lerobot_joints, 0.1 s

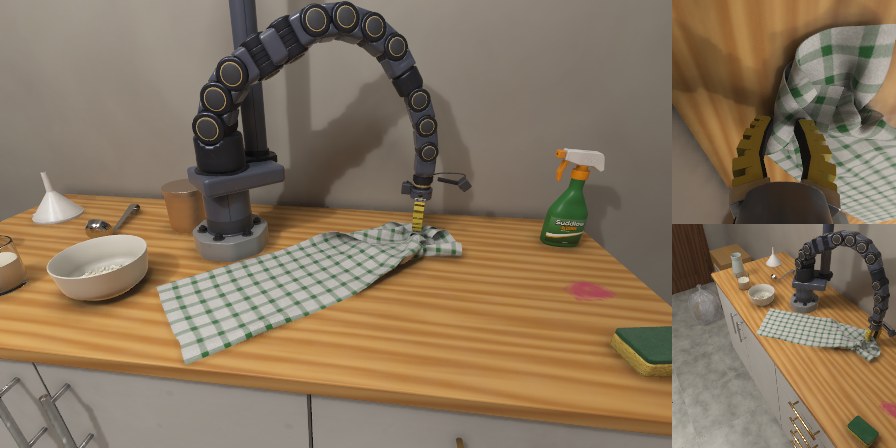R joints -49 20 -10 22 18 11 15, 234 378 940, 0 0 -100, 59 -81 0, 26. Camera 713 -247 1297, -71 55 -43, 61 79 0
{"j1.pos": -48.6, "j2.pos": 20.0, "j3.pos": -10.3, "j4.pos": 21.6, "j5.pos": 18.3, "j6.pos": 11.2, "j7.pos": 15.4, "grip.pos": 29}

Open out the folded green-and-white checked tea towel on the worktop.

{"j1.pos": -48.9, "j2.pos": 18.8, "j3.pos": -9.5, "j4.pos": 21.8, "j5.pos": 18.2, "j6.pos": 12.2, "j7.pos": 13.7, "grip.pos": 34}
